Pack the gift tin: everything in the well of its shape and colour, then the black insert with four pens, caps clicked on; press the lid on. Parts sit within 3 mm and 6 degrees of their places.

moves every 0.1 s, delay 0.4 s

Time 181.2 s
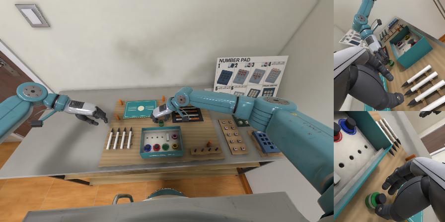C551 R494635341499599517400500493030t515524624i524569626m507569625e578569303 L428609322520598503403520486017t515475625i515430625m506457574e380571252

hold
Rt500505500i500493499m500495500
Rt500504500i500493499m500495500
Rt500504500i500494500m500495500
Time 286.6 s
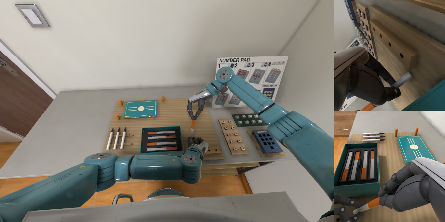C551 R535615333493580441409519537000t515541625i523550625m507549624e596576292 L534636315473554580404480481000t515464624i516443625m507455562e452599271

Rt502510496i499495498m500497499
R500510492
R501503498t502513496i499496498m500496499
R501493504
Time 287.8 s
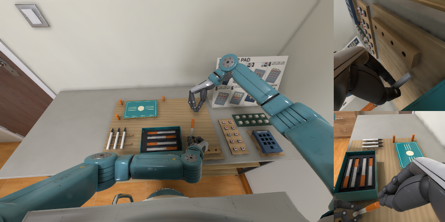C551 R536601336493580440409520537000t514541624i523548625m506550625e595569297 L533634315471557577404482478000t515464624i516443625m507455562e452599271

R536499494515491504500m500508500 L492487504492485490500e498486518
R537499494516491505500 L491488504492485491500e498486517
R537500493516491505500 L491487503493485490500e496487516
R536500493515491506500 L491487503494485489500e494491511
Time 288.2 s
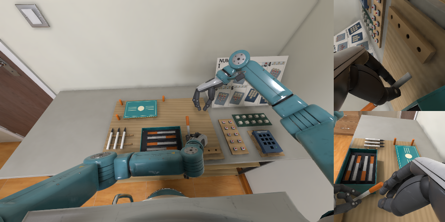C551 R546600335495588453406512532017t515530624i524561625m506564625e604568291 L529629316466570563408491461000t515464624i516443625m507455562e452597273

R535503493515491506500 L491488503495486488500e493493509
R533508494515491507500 L490488503496486488500e492495506
R530516494514492507500 L490488503496485488500
R526520495513492507500 L491487503496485488500
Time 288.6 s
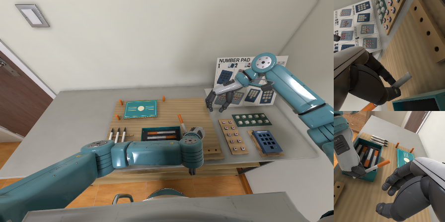C551 R561600333493596474402498520025t515527624i524567625m506567625e616567280 L526624317465581548418499442000t515464624i516443625m507455562e450592279

R520519496511493506500 L489490503497485488500
R514514498508495504500 L488493503498485488500
R507507499 L486496503499486487500
L485498503500486487500
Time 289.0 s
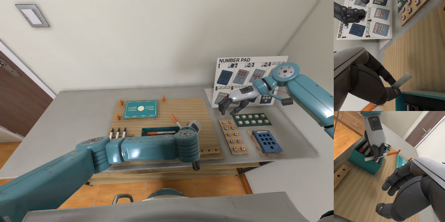C551 R574606332484599494401485506025t515526624i524567625m506567625e624568269 L522619318472589536433509426000t515464624i516443625m507455562e447592280

R500500500500500500500 L484500503501485488500
L484500503502485488500
L484500503503486488500
L485501502504486488500e488508488
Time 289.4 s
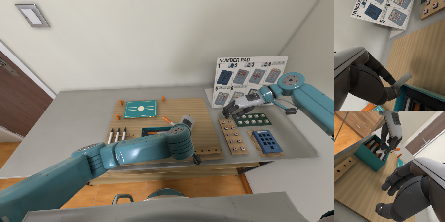C551 R577609331481598500402481500025t515526624i524567625m506567625e625568266 L517617318483594529453518413000t515464624i516443625m507455562e443596275

R500500500 L486502502504485488500e490508487
L486504502505485488500e492509485
L488506501506486489500e493509483
L489509500506487490500e495509484
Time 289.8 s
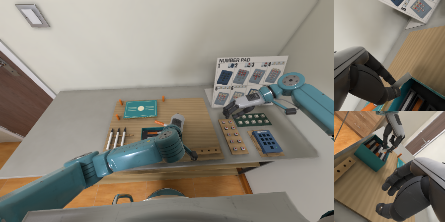C551 R577609331480598500402480500025t515526624i524567625m506567625e625569266 L510617320494595530477528407000t515464624i516443625m507455562e438600270

L492510500505489492500
L495509500503493495500
L498505500502497498500
L499503500
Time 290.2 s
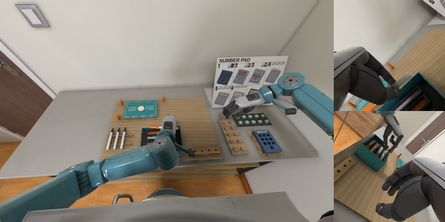C551 R578609331480598500402480500025t515526624i524567625m506567625e625569266 L505619320503593537502537407000t515464624i516443625m507455562e435604263

hold
hold
L499505501500499500500
L498510501500498501500
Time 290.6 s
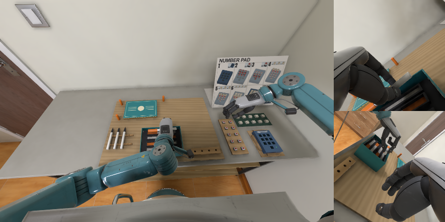C551 R578609331480598500402480500025t515526624i524567625m506567625e625568266 L504622320505591541510540409000t515464624i516443625m507455562e435605260

L499512501
L500511501
L500506500
hold
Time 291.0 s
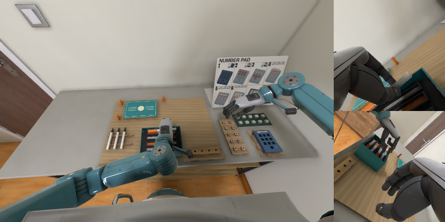C551 R578609331480598500402480500025t515526624i524567625m506567625e625568266 L503624321503591541511540409000t515464624i516443625m507455562e435605260

hold
hold
L499501500499500499500
L498501500
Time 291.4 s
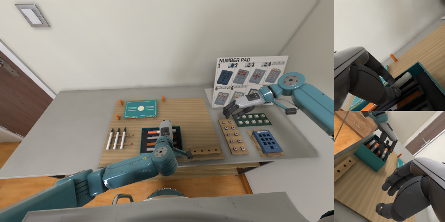C551 R578609331480598500402480500025t515526624i524567625m506567625e625568266 L503627321503591541511540409000t515464624i516443625m507455562e435606259

L497500500500500498500
L497500500t502491497i501508497
Lt500497499i500503499
Lt500501500i500499500
Lt500501500i500499500
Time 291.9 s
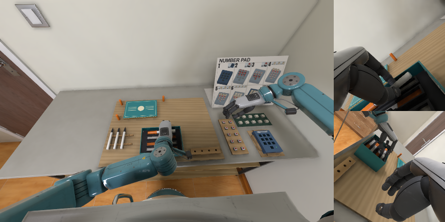C551 R578609331480598500402480500025t515526624i524567625m506567625e625568266 L503627321505591540512540409000t515464624i516443625m507455562e434606258

Lt500502500i500498500
Lt500502500i500498500
Lt500503500i500497500
Li500498500
hold
